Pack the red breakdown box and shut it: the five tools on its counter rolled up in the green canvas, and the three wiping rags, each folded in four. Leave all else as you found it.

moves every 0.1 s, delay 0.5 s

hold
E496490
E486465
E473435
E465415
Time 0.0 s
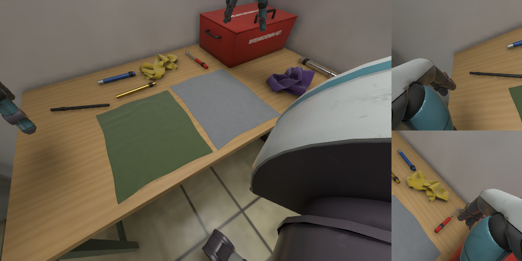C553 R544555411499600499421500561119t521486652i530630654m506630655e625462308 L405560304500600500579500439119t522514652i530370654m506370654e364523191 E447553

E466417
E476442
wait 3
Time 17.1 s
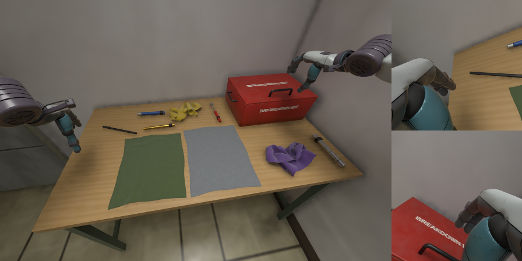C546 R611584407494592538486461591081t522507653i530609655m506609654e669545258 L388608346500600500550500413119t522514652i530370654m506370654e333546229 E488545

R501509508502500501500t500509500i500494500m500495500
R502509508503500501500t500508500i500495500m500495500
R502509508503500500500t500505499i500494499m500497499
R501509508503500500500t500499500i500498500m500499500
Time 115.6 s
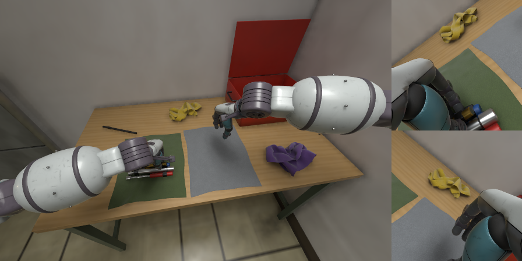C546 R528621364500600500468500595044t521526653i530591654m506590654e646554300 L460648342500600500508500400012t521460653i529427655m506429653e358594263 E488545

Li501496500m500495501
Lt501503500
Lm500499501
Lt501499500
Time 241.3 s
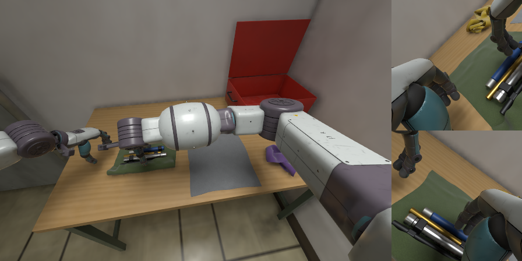C546 R443642347501600494481506598075t521510653i530606654m506605654e563582338 L396638348500600505475504403067t521486653i530398655m506398655e333560224 E488545

hold
R500503498
R501508495499501500500
R501513492
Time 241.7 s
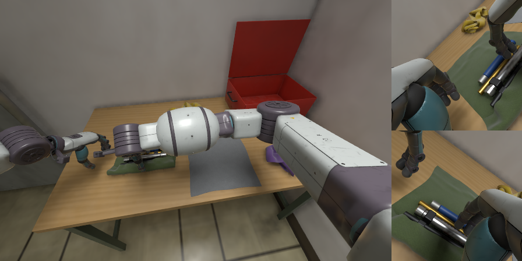C546 R443643342502600492481508598076t521510653i530606654m506606654e562584337 L397639344501600504474504404067t521486653i530398655m506398655e332559220 E488545

R502515491499502499500
R501513492499501499500
R501510494
R501505496e501500500
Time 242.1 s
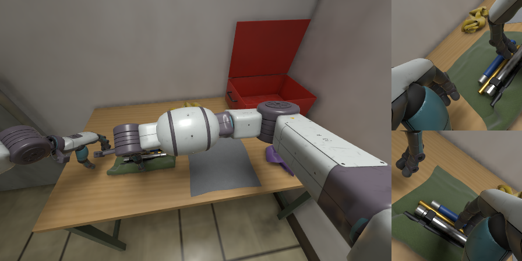C546 R443644342502600492481508598076t521510653i530606654m506606654e562584337 L397639344501600504474504404067t521486653i530398655m506398655e332559220 E488545

R501504495e501500500
R501502494e501501500
R501503493e501503499
R501503493e501503499
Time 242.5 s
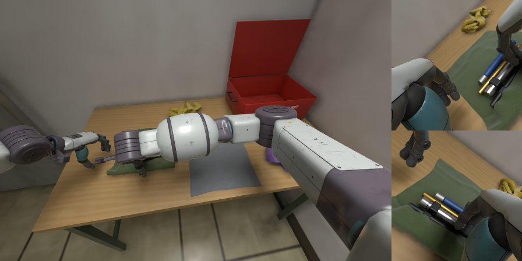C546 R443649338502600490483510598076t521510653i530606654m506606654e562588336 L397639344501600504474504404067t521486653i530398655m506398655e332559220 E488545

R501504493e500503499
R502506492e500504499
R502505492e501504498
R502503489e500504498
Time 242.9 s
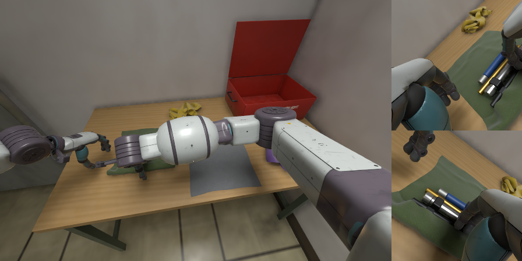C546 R444651336502599490483510598076t521510653i530606654m506606654e562589335 L397639344501600504474504404067t521486653i530398655m506398655e332559220 E488545

R502501485e499503498
R502502483e499504499
R502500484e499503499
R502501486
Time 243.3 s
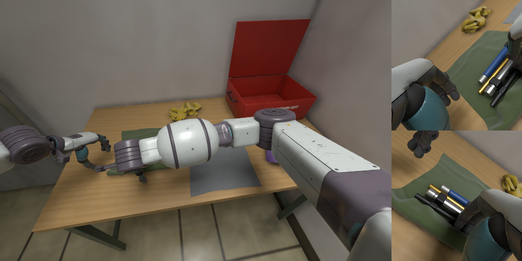C546 R444652334502600490483510598076t521510653i530606654m506606654e562590335 L397639344501600504474504404067t521486653i530398655m506398655e332559220 E488545

R502500489i500499501
R501502494
R500502497499500500500m499498501
hold
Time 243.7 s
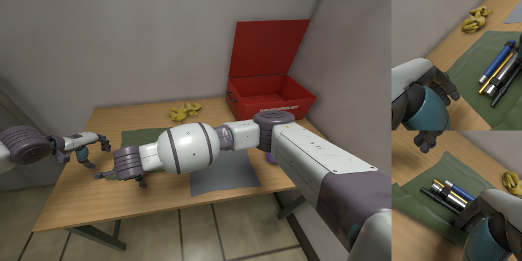C546 R445653328502600491483510598076t521510653i530607654m506607654e561591334 L397639344501600504474504404067t521486653i530398655m506398655e332559220 E488545

R500500500
hold
Rm501500500
hold
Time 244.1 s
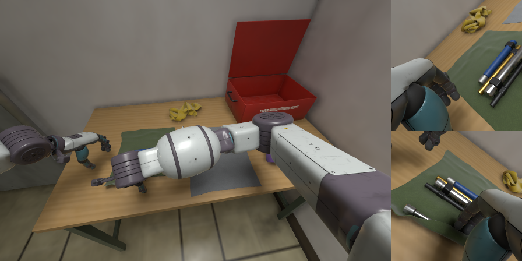C546 R446653324502600491483510598076t521510653i530606655m506607654e561593334 L397639344501600504474504404067t521486653i530398655m506398655e332559220 E488545

hold
hold
Rm500500499
R500500503501500500500
R499500506502500501500
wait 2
Rm500500501
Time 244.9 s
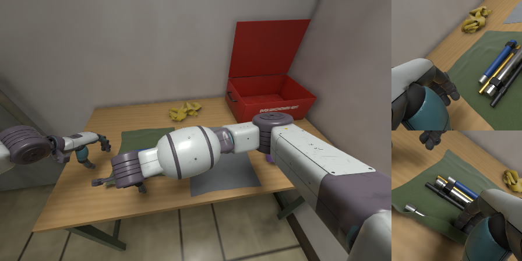C546 R446653324502599490483510598076t521510653i530606655m506606655e561593334 L397639344501600504474504404067t521486653i530398655m506398655e332559220 E488545

hold
hold
hold
R500500501t500502500i500498500m500498500
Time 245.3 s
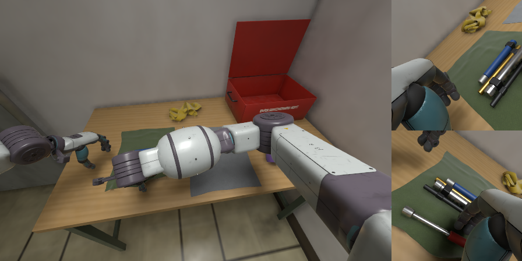C546 R445653326501600492483508598076t521510653i530606655m506606654e561593334 L397639344501600504474504404067t521486653i530398655m506398655e332559220 E488545

R500501501501500500500t500505500
R500501502502499500500t500501500i500501500
R500501501502499500500t500503500i500498500m500496500
R500501502502499500500t500503500i500496500m500495500
Rt500504500i500497500m500495500
R499501501502499500500t500504500i500496500m500496500
R499501501t500504500i500496500m500496500
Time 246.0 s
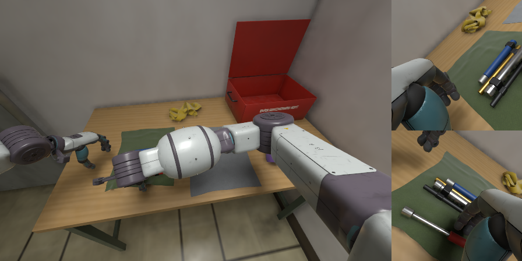C546 R445654326501600492483508598073t521512653i530604655m506605655e561593334 L397639344501600504474504404067t521486653i530398655m506398655e332559220 E488545

R499501501502499501500t500504500i500495500m500496500
R500501502t500504500i500495500m500496500
R500501502502499501500t500504500i500495500m500497500
Ri500496499m500498499
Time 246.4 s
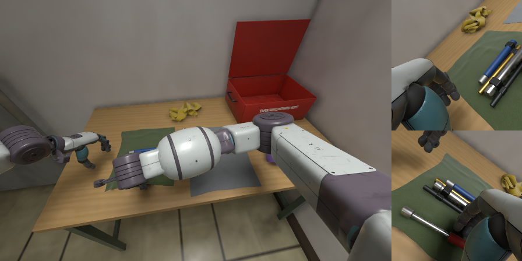C546 R445654327502600495482505598065t521515653i529602655m506600655e561593334 L397639344501600504474504404067t521486653i530398655m506398655e332559220 E488545

R500500501502499500500t501513498i500491498m500494498
R500500502t500501500i500496500m500497500
R500501502501500500500t500502501m500497501
R499501502t500502500i500499500m500500501
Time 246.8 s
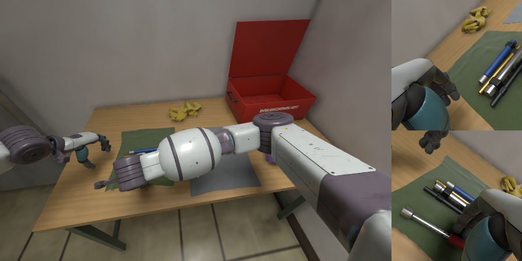C546 R445654327501600497480503598056t522520653i529596655m506595655e562593334 L397639344501600504474504404067t521486653i530398655m506398655e332559220 E488545

R499501501501500500500t501514498i500492499m500496499e499497502
R499500501t499501500i500497500m500497500
R500500502501500500500t499500501i500498501m500495500
R500501502501500501500t500501500i500499500m500499500
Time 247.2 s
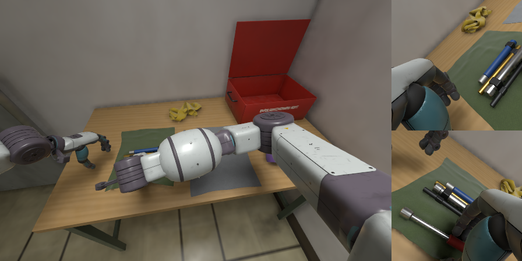C546 R445655328501600500479501598041t522528652i529588654m506590654e562592334 L397639344501600504474504404067t521486653i530398655m506398655e332559220 E488545

R500501502t501514497i500492498m500496499
R499501501501499500500t500501500i501498500m500499500
R499500502501499500500t499500501i501498501m499496501
R499501502501500500500t499495501i500503500m500501500
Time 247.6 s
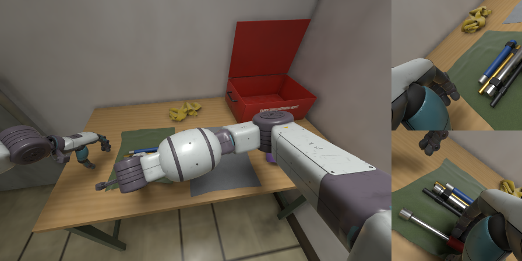C546 R445655329501600501479499598031t522534652i529584654m506587654e561591334 L397639344501600504474504404067t521486653i530398655m506398655e332559220 E488545

Rt501509498i500495498m500497499
Rt500501500i500499500m500498500
Rt500503499i500498500m500498500
Rt500508498i500495499m500497499
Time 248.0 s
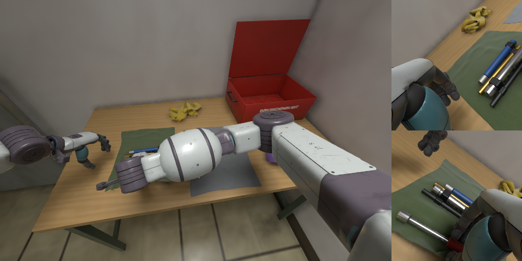C546 R444655329500600502479498598023t522539652i530580654m506584654e562592334 L397639344501600504474504404067t521486653i530398655m506398655e332559220 E488545

Rt502520494i499488496m500493497
Rt502524492i499485495m500492497
Ri500485496m500493498
R500500500t502518494i500487496
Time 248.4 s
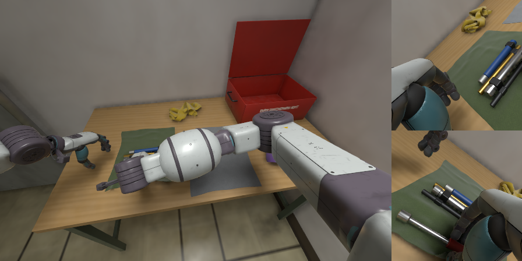C546 R444655330500600503479497598021t522539652i530579653m506582654e562592334 L397639344501600504474504404067t521486653i530398655m506398655e332559220 E488545

hold
Rt503521492i499485495m501492497
Rt503522492i500484495m501491497
hold
